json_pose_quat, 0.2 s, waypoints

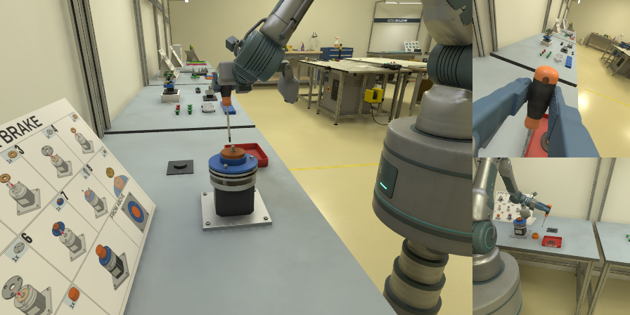R 609 5 255, 42 -84 -34, -90 -44 0, 31. Base. Camera 437 813 376, 18 -91 -38, -98 -19 0
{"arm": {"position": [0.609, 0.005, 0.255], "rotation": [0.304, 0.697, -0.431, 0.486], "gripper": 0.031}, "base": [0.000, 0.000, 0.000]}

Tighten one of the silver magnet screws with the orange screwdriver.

{"arm": {"position": [0.616, 0.062, 0.277], "rotation": [0.283, 0.694, -0.346, 0.564], "gripper": 0.022}, "base": [0.000, 0.000, -0.001]}
